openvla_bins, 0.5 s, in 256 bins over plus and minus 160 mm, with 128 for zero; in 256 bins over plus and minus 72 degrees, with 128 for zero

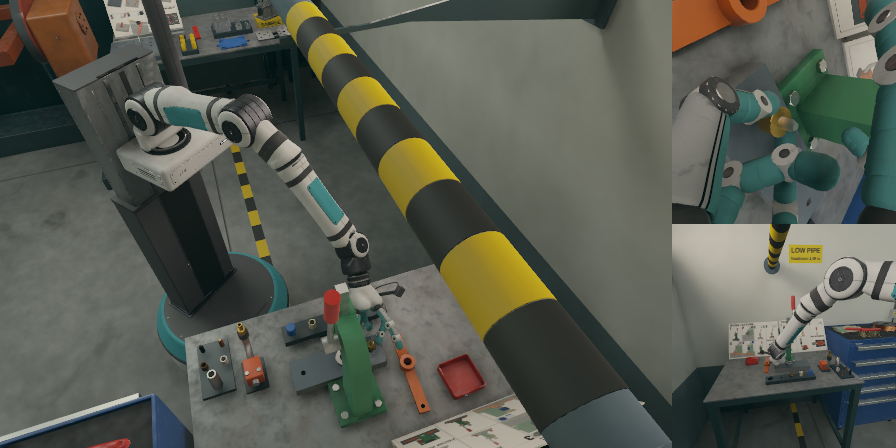R 91 305 1069, 20 98 -4, -89 16 -43, 48, tips 0 -19 145, 86 -28 147, 35 48 147, -10 15 147, 20 7 93. Base. Camera 1065, -3 -68 -73

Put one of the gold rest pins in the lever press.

128 138 139 128 128 128 54 128 128 128 128 128 128 128 128 128 128 128 128 128 128 128 128 128 128
